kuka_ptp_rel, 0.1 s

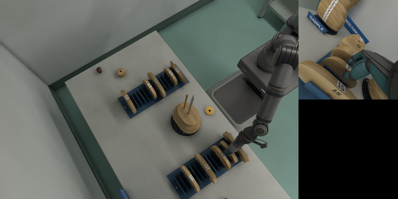R joints -26 41 12 100 90 -29 -67, 521 257 84, 9 0 -100, 100 -1 9, 14, tips 12 25 104, 18 52 105, 3 52 105. Torso joints 484. Base. Camera 896 233 1302, -15 -33 -93, -84 54 -6

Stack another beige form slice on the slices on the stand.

PTP_REL {A1 0.16, A2 -0.34, A3 0.13, A4 0.09, A5 0.44, A6 -0.01, A7 -0.54}
GRIP(0.0)
SET_thumb({thumb_x 0.1, thumb_y 2.3, thumb_z -0.8})
SET_index({index_x -0.5, index_y -2.1, index_z -0.5})
SET_middle({middle_x -0.2, middle_y -1.2, middle_z -0.5})
